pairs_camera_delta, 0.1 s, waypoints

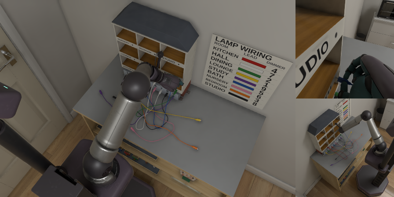R 149 -85 1385, 29 8 95, 87 40 -29, 0, tips 18 36 106, 19 56 108, 7 46 63, -10 43 56, -22 42 51. Base. Camera 1327, -5 -52 -85

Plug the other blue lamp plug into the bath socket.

position x=+0 y=-4 z=-2 grip=-1 thumb thumb_x=+3 thumb_y=+19 thumb_z=-11 index index_x=+5 index_y=-19 index_z=-14 middle middle_x=+0 middle_y=-1 middle_z=+0 ring ring_x=+0 ring_y=+0 ring_z=+0 little little_x=+1 little_y=-1 little_z=+0 | base forward=+0 left=+0 turn_left=+0.0
